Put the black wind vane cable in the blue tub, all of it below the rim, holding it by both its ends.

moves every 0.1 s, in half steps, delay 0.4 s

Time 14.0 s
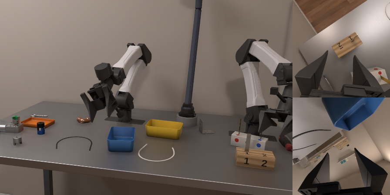C513 R456579513490532406589461477075 L608580479463581455448522582075

hold
R489502495504498502500 L496486501499504498500
R475502486509496506494 L491466501495512496500
R454504474517494510500 L474444504489522491500
R437502461522490514484 L450428506483530487500
R428508458526488516500 L427430511481536487500
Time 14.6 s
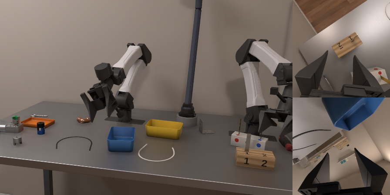C513 R456579513490533406589461477075 L608580479463581455448522583075

R424518456531486515482 L411440517479538485497
R425528458532486514500 L405454522479538485500
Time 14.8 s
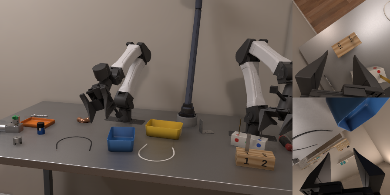C513 R454580512490536407590463476069 L607578479462581456451523584075

R426532460532486514488 L400462526479538485493
R430536462532486514500 L398468522478538484500
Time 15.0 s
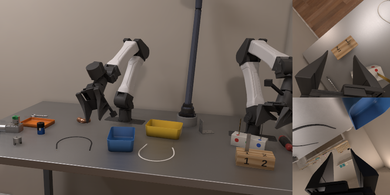C513 R448580508490542410592469476053 L603572479461581455460529587075

R429540463532486514500 L394472520477538485489
R430548464533488515500 L391474520475536486500
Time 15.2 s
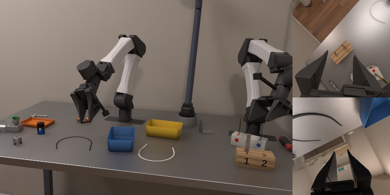C513 R442582504491549413594476477035 L595567481459580456471535589075

R432556468532488517500 L391478517476536488496
R442560475528490514500 L394484518479534488500
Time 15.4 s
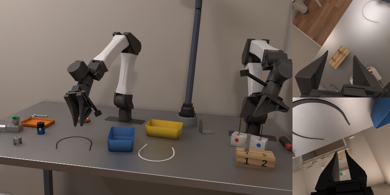C513 R435584500492556418596483479023 L586565483457579457483540590075

R455560483521492509497 L399486517480534490500
R470550490514496505497 L413488516481528491500
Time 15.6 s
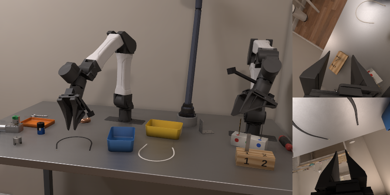C513 R430588497492563423598489481023 L577563485456579457496546588064

R485536496 L428488513485522493500
R490522500506500501500 L451490508489514495500
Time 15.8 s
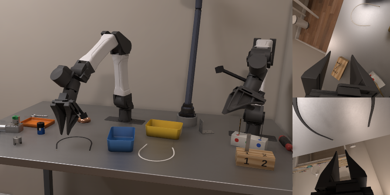C513 R424592494492569428599496484023 L568562487455578456507552585060

R490510497 L471492501
hold
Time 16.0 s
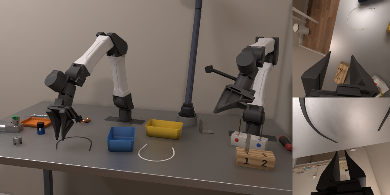C513 R421597492491572432599499486020 L559562489453577457517556581060

L492492496496502501500
hold
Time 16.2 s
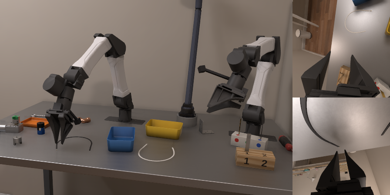C513 R421600492492574433599499487020 L554561490452577457523558578060

R488506497
R480512497
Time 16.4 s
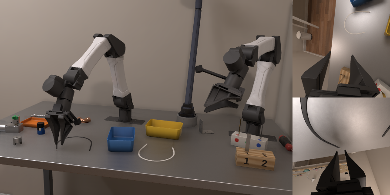C513 R421600492492574434599499487020 L552561491452577457525559577060

R478520496
R480524497
R485526496
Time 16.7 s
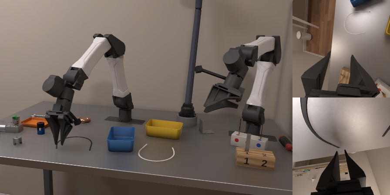C513 R420600492492574434599499487020 L552562491452577457525559577060

R489528495
R494528499
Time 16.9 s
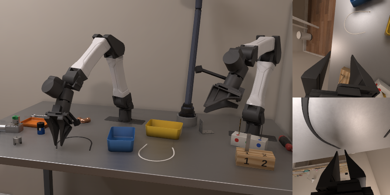C513 R420602492492575434599499487020 L552562491452577457525559577060

hold
R500528503
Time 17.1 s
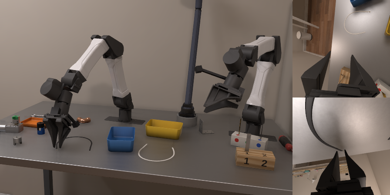C513 R418604492491575434599499486020 L552562491452577457525559577060

hold
hold
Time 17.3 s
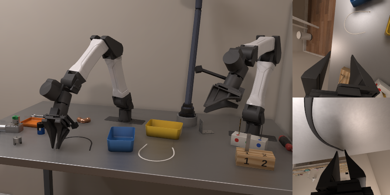C513 R417604491491574433599500486020 L552562491452577457525559577060

R498526504
R500522503502500499480
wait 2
R499524506
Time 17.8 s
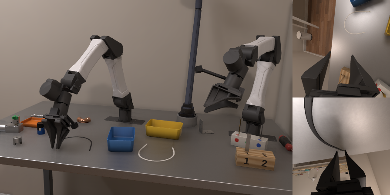C513 R417604491491574433599500486020 L552561491452577457525559577060

hold
R502514506
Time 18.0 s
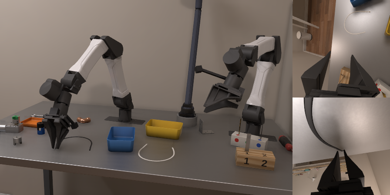C513 R417604491491573433599500486005 L552561491452577457525559577060

R502502506
R500482507
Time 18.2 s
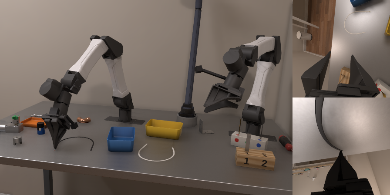C513 R417604491491573432599500486000 L552561491452577457525559577060

R502458506
R500440503
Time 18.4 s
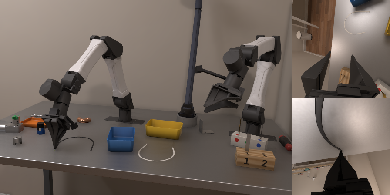C513 R417604491491573432599500486000 L552561491452577457525559577060

R497438502
R496450501
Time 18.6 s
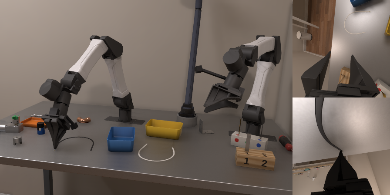C513 R417604491491573432599500487000 L552561491452577457525559577060

R494466499498500504500
hold
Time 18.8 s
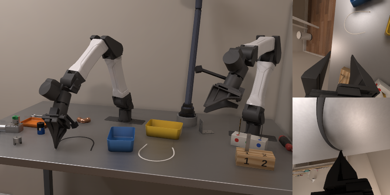C513 R418602491492574434599499487000 L552561491452577457525559577060

hold
hold
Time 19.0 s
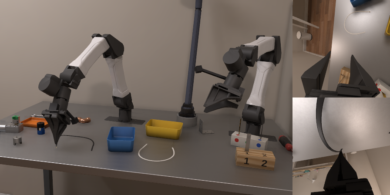C513 R418598492492575434599499486000 L552561491452577457525559577060

hold
hold
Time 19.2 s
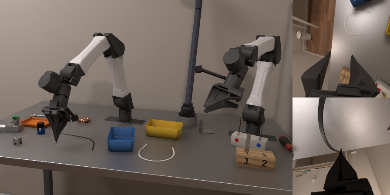C513 R418596492492575434599499487000 L552561491452577457525559577060

hold
hold
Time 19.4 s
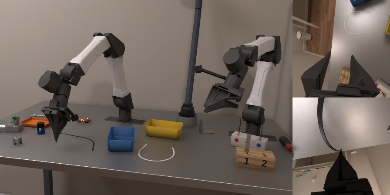C513 R418596492492575435599499486000 L552561491452577457525559577060

hold
hold
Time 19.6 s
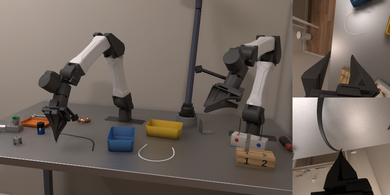C513 R418596492492575435599499486000 L552561491452577457525559577060

hold
hold
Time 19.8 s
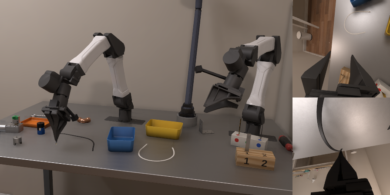C513 R418596492492575435599499486000 L552561491452577457525559577060

hold
hold
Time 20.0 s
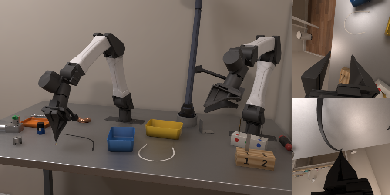C513 R418596492492575435599499486000 L552561491452577457525559577060

hold
hold
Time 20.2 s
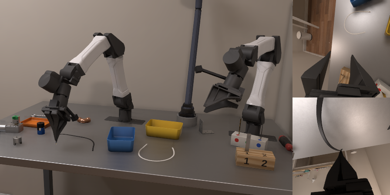C513 R418596492492575435599499486000 L552561491452577457525559577060

hold
hold
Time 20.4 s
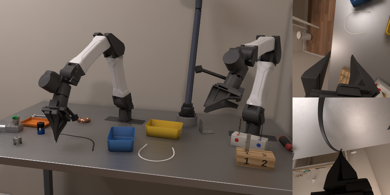C513 R418596492492575435599499486000 L552561491452577457525559577060

hold
hold
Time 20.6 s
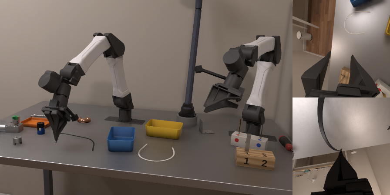C513 R418596492492575435599499486000 L552561491452577457525559577060

hold
hold
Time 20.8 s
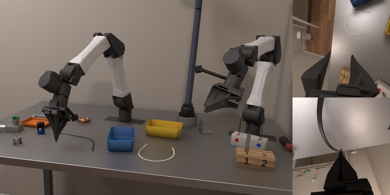C513 R418596492492575435599499486000 L552561491452577457525559577060

hold
hold
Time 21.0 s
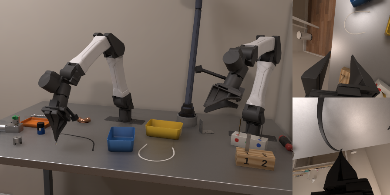C513 R418596492492575435599499486000 L552561491452577457525559577060

hold
hold
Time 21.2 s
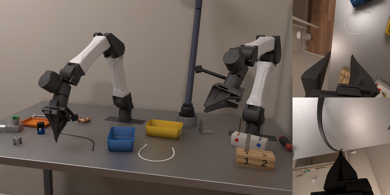C513 R418596492492575435599499486000 L552561491452577457525559577060

hold
hold
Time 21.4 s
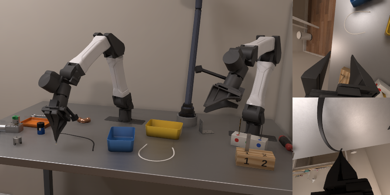C513 R418596492492575435599499486000 L552561491452577457525559577060

hold
hold
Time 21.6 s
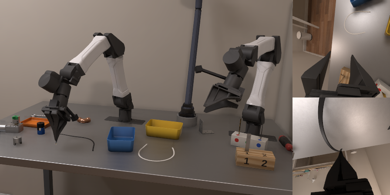C513 R418596492492575435599499486000 L552561491452577457525559577060

hold
hold
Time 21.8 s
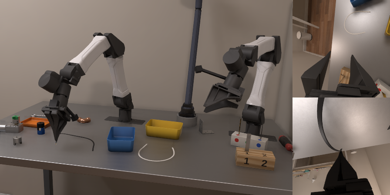C513 R418596492492575435599499486000 L552561491452577457525559577060

hold
hold
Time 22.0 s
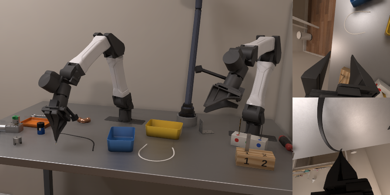C513 R418596492492575435599499486000 L552561491452577457525559577060

hold
hold
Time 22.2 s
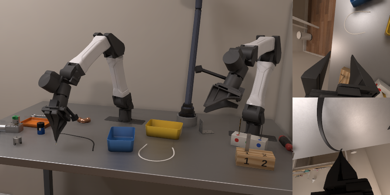C513 R418596492492575435599499486000 L552561491452576457525559577060

hold
hold
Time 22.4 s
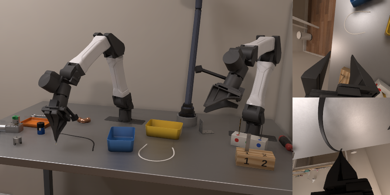C513 R418596492492575435599499486000 L552561491452576457525559577060

hold
hold
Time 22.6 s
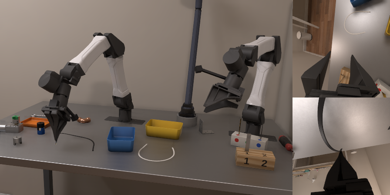C513 R418596492492575435599499486000 L552561491452576457525559577060

R502460499497498502500 L473492500492508499496
R510436500495496504500 L449492505488516497491
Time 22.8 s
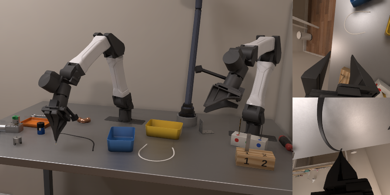C513 R418596492492575435599499486000 L552561491452576457525559577060

R525410507495492504500 L421492510483526493500
R540396511494490505500 L405492515479530491496
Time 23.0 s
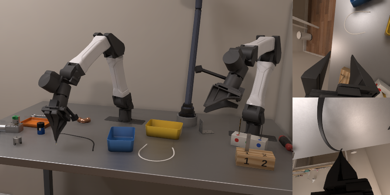C513 R418596492492575435599499486000 L552561491452576457525559577060

R558390512494488502500 L394494518477534489500
R569390514494486502500 L389496521477536489497
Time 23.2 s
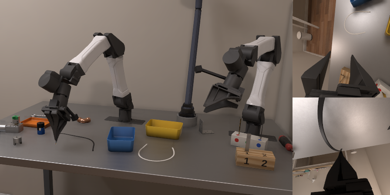C513 R418595492492575435599499487000 L551561491452576457526559576060

R573394516494486502500 L386498521476536488500
R576396519494486502500 L388500522475534489500
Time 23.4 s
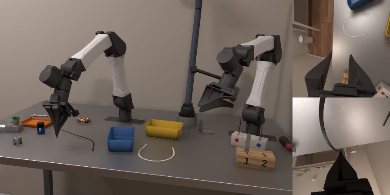C513 R420590493493575434599499488000 L546561492451576457532561572051

R577398521493488500500 L385502522475534489500
R580398521493488500500 L386506523476534490500
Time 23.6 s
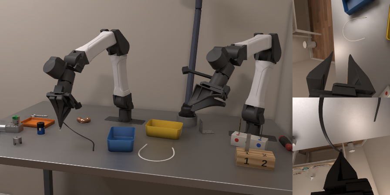C513 R424581494494574433600499490000 L537561494449575458541564565047

R581400523493488500500 L386508523476536490500
R582400525494488502500 L386510523475536489497
